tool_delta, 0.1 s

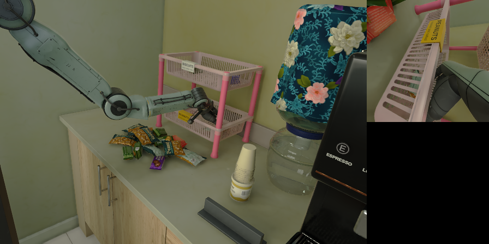R 209 519 1190, 73 67 17, -28 6 96, 64, tips 19 -1 148, 20 113 150, 8 53 90, -13 48 80. Base. Camera 632, 3 40 91, 100 -8 0

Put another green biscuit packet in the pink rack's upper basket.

R485497472499482501501t500500500i500499500m500500500r500500500 B500500500
